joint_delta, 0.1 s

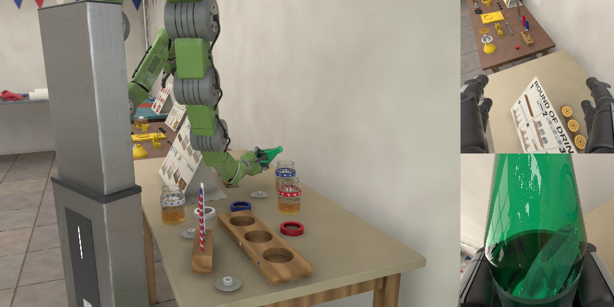R joints -26 6 12 41 18 37 116, 639 6 105, 98 21 -4, 8 -52 -85, 0, tips 18 -8 143, 18 4 140, -18 6 142, -18 -5 142. L joints 0 -38 72 107 115 117 -107, 482 309 416, 63 44 -64, 58 -82 0, 126, tips 18 74 147, 18 -74 147, -18 -74 147, -18 74 147. Torso joints 833. Base. Camera -633 -959 543, 72 65 -25, 67 -75 -1

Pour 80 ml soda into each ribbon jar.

R496492503507524501533500t500516492i500489497m500475487r500522488 L500500500500500500500500 B500500500
